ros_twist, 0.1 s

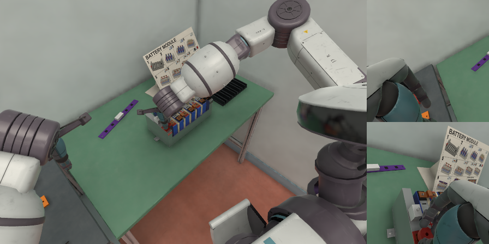R 678 108 156, -1 2 -100, 92 -40 -2, 16, tips 22 39 153, 35 77 155, 8 75 154. L 540 480 348, 1 0 -100, -93 -36 0, 11, tips 22 -36 153, 23 -81 155, 9 -54 93. Base. Camera 101 331 850, 58 -32 -75, -50 -87 -2

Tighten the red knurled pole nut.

right_twist: {linear: {x: 0.003, y: 0.002, z: -0.009}, angular: {x: -0.07, y: 0.05, z: -2.20}}
right_gripper: {position: 0.001}
right_thumb: {thumb_x: 0.000, thumb_y: 0.000, thumb_z: 0.000}
right_index: {index_x: 0.000, index_y: 0.000, index_z: 0.000}
right_middle: {middle_x: 0.000, middle_y: 0.000, middle_z: 0.000}
left_twist: {linear: {x: 0.000, y: 0.000, z: 0.000}, angular: {x: 0.00, y: 0.00, z: 0.00}}
left_gripper: {position: 0.011}
left_thumb: {thumb_x: 0.000, thumb_y: 0.000, thumb_z: 0.000}
left_index: {index_x: 0.000, index_y: 0.000, index_z: 0.000}
left_middle: {middle_x: 0.000, middle_y: 0.000, middle_z: 0.000}
cmd_vel: {linear: {x: 0.000, y: 0.000}, angular: {z: 0.00}}
